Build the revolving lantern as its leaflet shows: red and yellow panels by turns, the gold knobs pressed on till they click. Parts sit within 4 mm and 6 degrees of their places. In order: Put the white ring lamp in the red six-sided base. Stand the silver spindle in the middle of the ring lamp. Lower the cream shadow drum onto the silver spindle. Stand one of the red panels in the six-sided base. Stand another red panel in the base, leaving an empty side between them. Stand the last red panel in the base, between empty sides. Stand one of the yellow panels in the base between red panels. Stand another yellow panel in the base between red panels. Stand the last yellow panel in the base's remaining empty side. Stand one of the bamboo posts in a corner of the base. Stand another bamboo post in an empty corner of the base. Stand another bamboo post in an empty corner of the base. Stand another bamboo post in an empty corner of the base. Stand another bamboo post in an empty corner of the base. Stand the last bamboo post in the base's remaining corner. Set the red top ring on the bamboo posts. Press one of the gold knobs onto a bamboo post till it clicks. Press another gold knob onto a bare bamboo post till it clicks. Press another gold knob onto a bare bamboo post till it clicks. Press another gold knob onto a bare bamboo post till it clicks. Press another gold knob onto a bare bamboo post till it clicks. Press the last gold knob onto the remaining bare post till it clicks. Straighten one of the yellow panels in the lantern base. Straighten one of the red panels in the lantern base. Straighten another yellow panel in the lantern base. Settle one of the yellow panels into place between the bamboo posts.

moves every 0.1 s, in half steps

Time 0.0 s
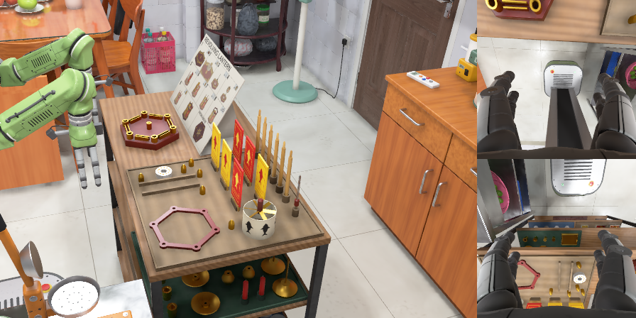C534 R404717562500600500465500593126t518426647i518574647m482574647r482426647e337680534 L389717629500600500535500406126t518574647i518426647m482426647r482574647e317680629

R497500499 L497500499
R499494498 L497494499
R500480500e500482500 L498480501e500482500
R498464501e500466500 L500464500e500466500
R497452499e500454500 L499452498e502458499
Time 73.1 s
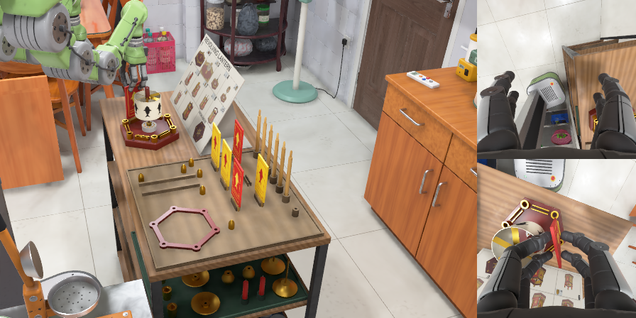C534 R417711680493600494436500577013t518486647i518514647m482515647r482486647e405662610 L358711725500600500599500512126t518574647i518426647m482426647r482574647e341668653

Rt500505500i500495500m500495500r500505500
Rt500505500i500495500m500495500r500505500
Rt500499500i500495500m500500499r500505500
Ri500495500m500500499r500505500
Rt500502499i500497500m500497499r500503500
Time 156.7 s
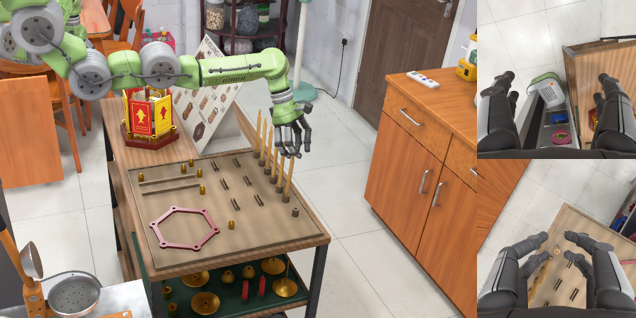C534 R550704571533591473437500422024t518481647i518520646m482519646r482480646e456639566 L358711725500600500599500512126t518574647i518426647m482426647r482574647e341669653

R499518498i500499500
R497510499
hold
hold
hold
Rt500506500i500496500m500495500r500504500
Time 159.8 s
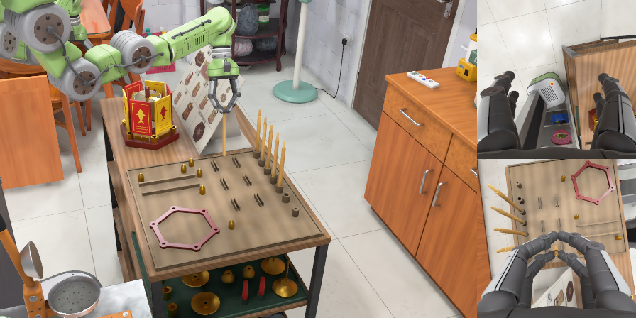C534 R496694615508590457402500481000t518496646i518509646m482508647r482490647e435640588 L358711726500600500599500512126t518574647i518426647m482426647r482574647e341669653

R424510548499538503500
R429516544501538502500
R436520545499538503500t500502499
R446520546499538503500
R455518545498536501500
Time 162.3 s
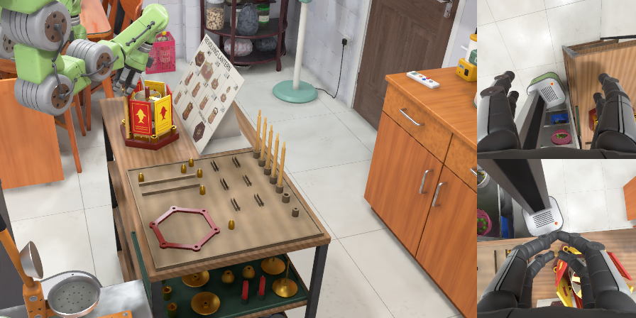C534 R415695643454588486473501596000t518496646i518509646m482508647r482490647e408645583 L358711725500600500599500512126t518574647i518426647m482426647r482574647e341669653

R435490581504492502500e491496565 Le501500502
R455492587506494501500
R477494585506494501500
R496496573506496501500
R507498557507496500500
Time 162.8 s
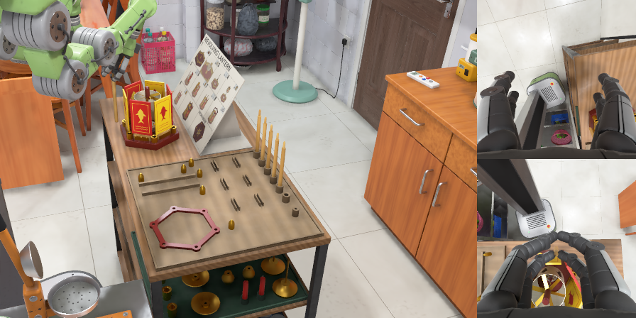C534 R402693666454587484466500594000t518496646i518509646m482508647r482490647e408643602 L358711726500600500599500512126t518574647i518426647m482426647r482574647e341669653

R511500533506496499500
R507504512
R502506499
R500504496
hold
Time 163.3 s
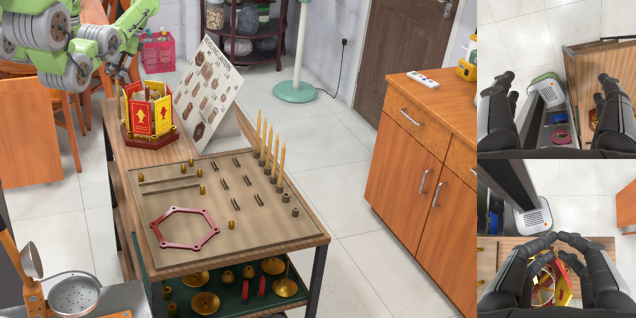C534 R403695671455588485465498594000t518496646i518509646m482508647r482490647e409643606 L358711725500600500599500512126t518574647i518426647m482426647r482574647e341669653

R501502497
hold
hold
hold
hold
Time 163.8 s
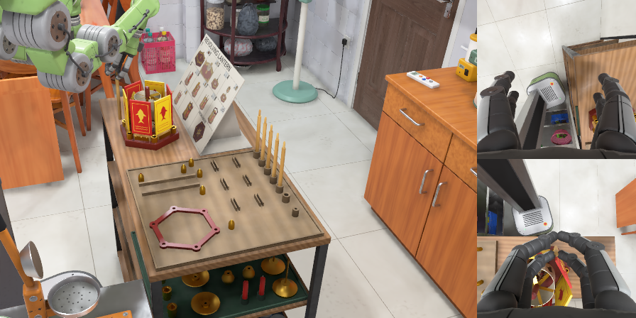C534 R403695671455588485465497594000t518496646i518509646m482508647r482490647e409643606 L358711726500600499599500512126t518574647i518426647m482426647r482574647e341669653

hold
R500498493
hold
hold
hold
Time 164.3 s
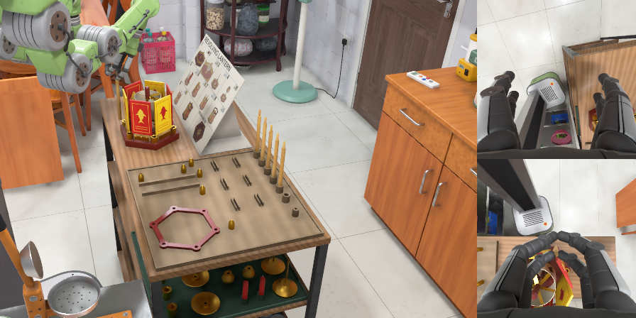C534 R403695671455588485465497594000t518496646i518509646m482508647r482490647e409643606 L358711725500600500599500512126t518574647i518426647m482426647r482574647e341669653

hold
R508498497
R515498498
R517498497
R515498498502500499500
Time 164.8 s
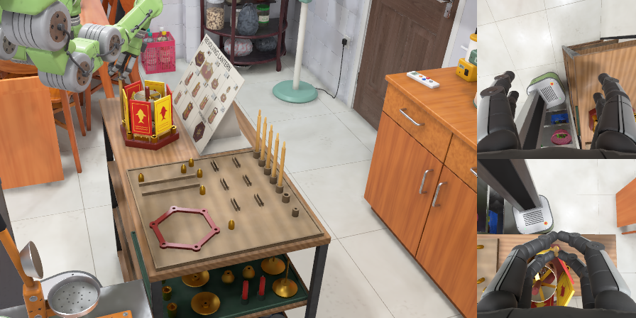C534 R406695671455588485465497594000t518496646i518509646m482508647r482490647e410643606 L358711725500600500599500512126t518574647i518426647m482426647r482574647e341669653

R510498496
R502500496
R498502497
R498502497
hold
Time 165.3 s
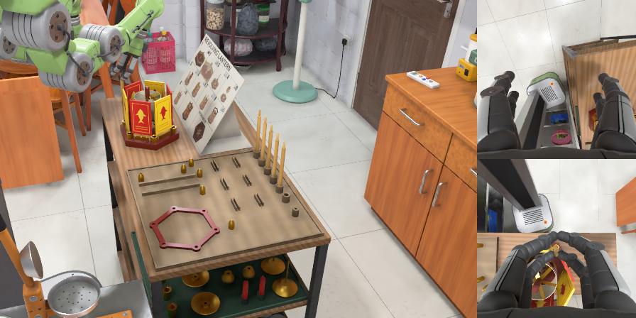C534 R407696671455588486465497593000t518496646i518509646m482508647r482490647e411643606 L358711725500600500599500512126t518574647i518426647m482426647r482574647e341669653

hold
hold
hold
hold
R499498498501500497500i500496499
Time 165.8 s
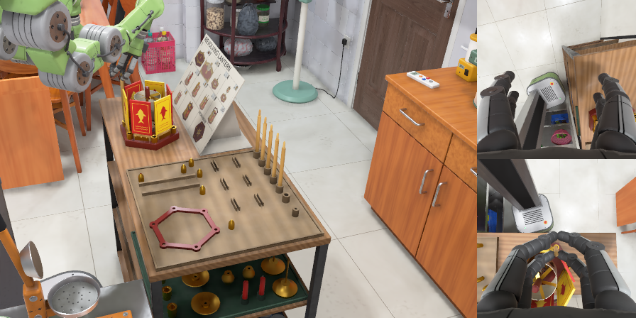C534 R407696671455588486465497594000t518496646i518509646m482508647r482490647e411643606 L358711725500600500599500512126t518574647i518426647m482426647r482574647e341669653

hold
R499500498501500497500i500496498
hold
R500508496
R500514496
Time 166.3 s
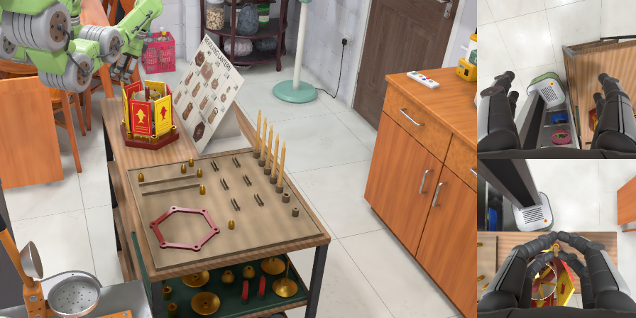C534 R407697671457589486465498594000t518496646i518508646m482508647r482490647e410644606 L358711725500600500599500512126t518574647i518426647m482426647r482574647e341669653

R500518496
R499516498
R499518498
R500516496
R500510496
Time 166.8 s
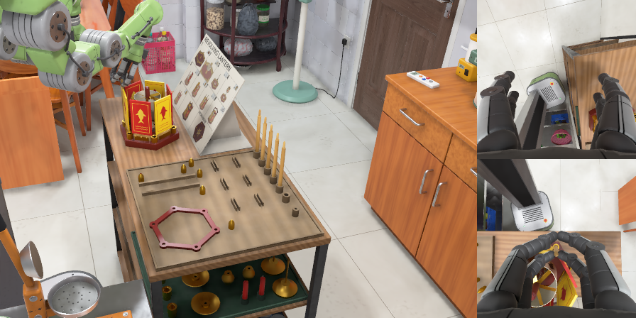C534 R407702671457589486465498593000t518496646i518508646m482508647r482490647e410647606 L358711726500600500599500512126t518574647i518426647m482426647r482574647e341669653

hold
hold
Ri500497499
Rt500497500i500502500m500499499r500501499
Rt500487501i500510501m500509500r500492500
Rt500480500i500516501m500515500r500487500
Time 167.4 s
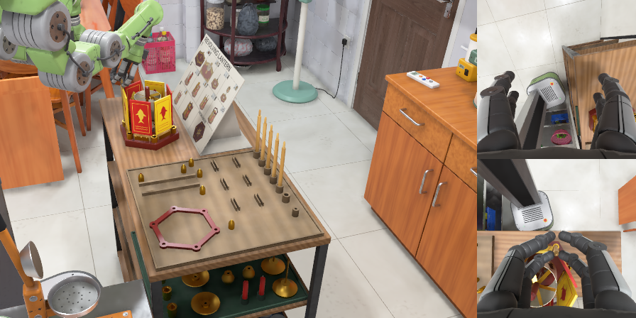C534 R407702672457589486465498594010t518488647i518514646m482512647r482487646e410647606 L358711725500600499599500512126t518574647i518426647m482426647r482574647e341669653

Rm500515500r500487500
Rm500509500
hold
hold
Rt500501500i500499499
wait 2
R500496496
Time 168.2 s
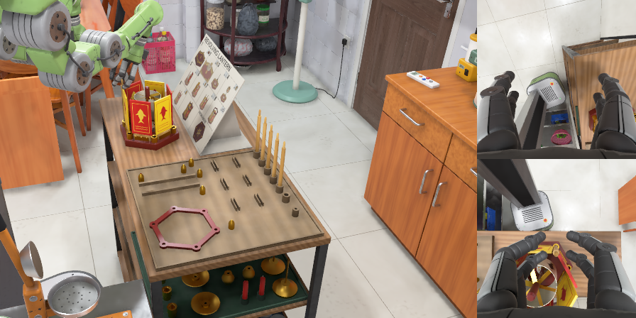C534 R407702672457589486465497593032t518476646i518523646m482524647r482476646e410647606 L358711725500600500599500512126t518574647i518426647m482426647r482574647e341669653

R500494496
R498482497
R500468496
R507466496500496500500
R520474495498492501500
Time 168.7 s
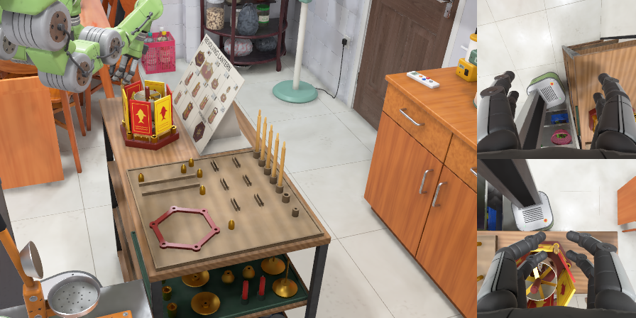C534 R407698671457589486464497593032t518476646i518523646m482524647r482476646e411644606 L358711725500600500599500512126t518574647i518426647m482426647r482574647e341669653

R545482493500484500500
R569490490500474500500
R586492487501468497500
R593494482502466496500
R591496479504464495500
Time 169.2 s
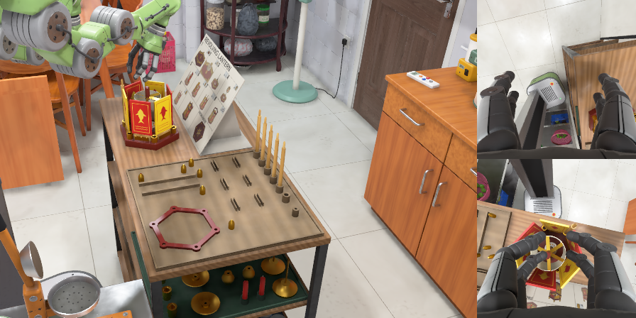C534 R427694669462589476443497582032t518476646i518523646m482524647r482476646e420631613 L358711726500600500599500512126t518574647i518426647m482426647r482574647e341669653

R587496477506464494500
R577494473506464494500
R571496470504464495500
R567498468501464494500
R565498464500464496500
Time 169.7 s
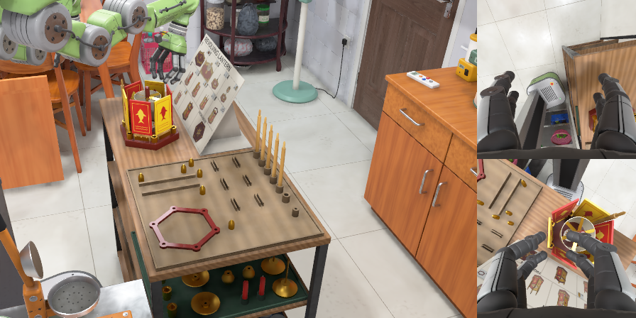C534 R448694663474591469419497558032t518476646i518523646m482524647r482476646e428624615 L358711725500600500599500512126t518574647i518426647m482426647r482574647e341669653

R564500460500464496500
R566502454500464496500
R569504445498464497500
R569502440498464497500
R569498436498464497500
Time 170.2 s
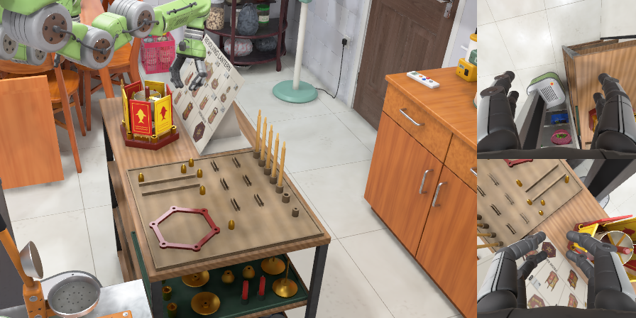C534 R466695652487592462405499531032t518476646i518523646m482524647r482476646e433626610 L358711726500600499599500512126t518574647i518426647m482426647r482574647e341669653

R567494437498464497500
R565490434498464497500
R563490428498462497500
R560490422497462499500
R557492417496464500500
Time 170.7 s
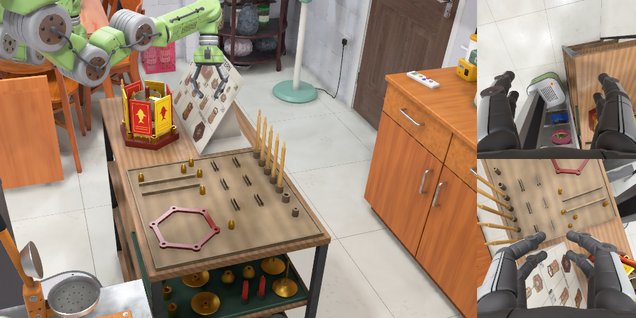C534 R487693633504591460400501493032t518476646i518523646m482524647r482476646e434631598 L358711725500600499599500512126t518574647i518426647m482426647r482574647e341669653

R557494417497464499500
R557498422497464499500
R559500428497464499500
R562500433497464499500
R567500434499464498500
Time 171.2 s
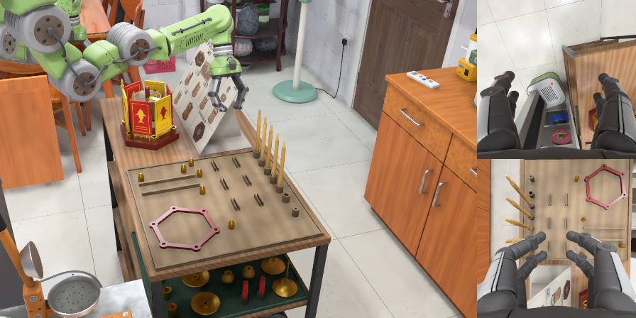C534 R502692615516591461407501463032t518476646i518523646m482524647r482476646e435635586 L358711725500600499599500512126t518574647i518426647m482426647r482574647e341669653

R572498434501464497500
R575500435500464496500
R574502437500464496500
R573506443499464498500
R573510447500464500500
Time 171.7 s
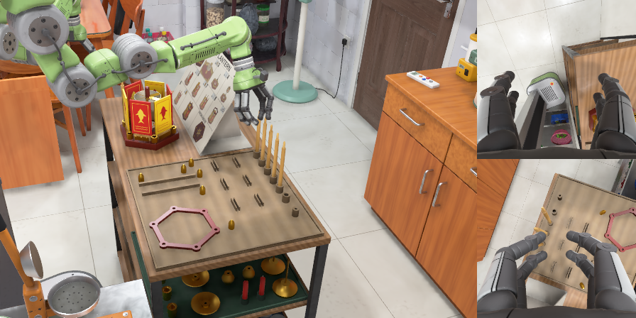C534 R525693597530590469427501432032t518476646i518523646m482524647r482476646e439639576 L358711725500600500599500512126t518574647i518426647m482426647r482574647e341669653

R578514451499464503500
R580514455499464503500
R568514462500468500500
R550512474502472499500
R528508485501476497500
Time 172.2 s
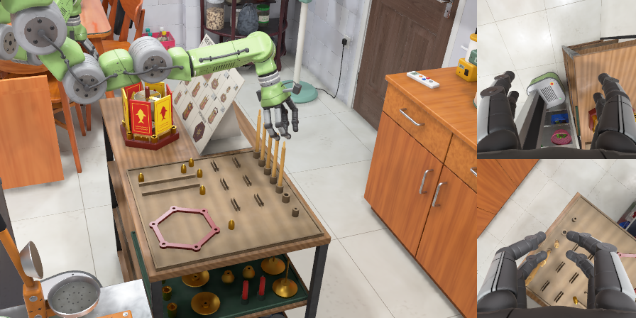C534 R543697587535591478449499414032t518476646i518523646m482524647r482476646e450638571 L358711725500600500599500512126t518574647i518426647m482426647r482574647e341669653

R511506491501482497500
R501506497
R497506499502498499500
R497506499
R499504498
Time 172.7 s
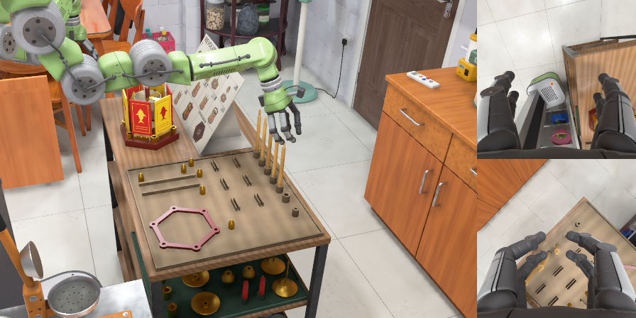C534 R546699586538591482458500409032t518476646i518523646m482524647r482476646e450640569 L358711725500600500599500512126t518574647i518426647m482426647r482574647e341669653

hold
hold
R497498499
Re500540500
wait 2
R497500499
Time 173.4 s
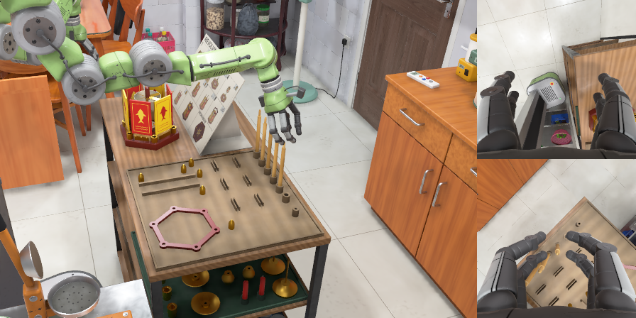C534 R546700586538591482458500409032t518476646i518523646m482524647r482476646e450640569 L358711725500600500599500512126t518574647i518426647m482426647r482574647e341669653

R497500502
Re498540501
hold
hold
R497512495t500504500i500496500m500494499r500504500e500514500
R497526495
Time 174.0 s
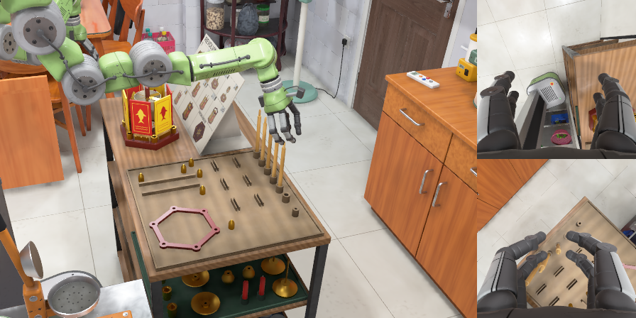C534 R546701587538591482458500409030t518477646i518523646m482523647r482476646e449641569 L358711725500600500599500512126t518574647i518426647m482426647r482574647e341669653

R495530496t500504500r500504500
R499520498t500504500i500496500m500496500r500504500
R497514499t500504500i500496500m500496500r500504500
Rt500504500r500504500
R496500498t500504500i500496500m500496500r500504500
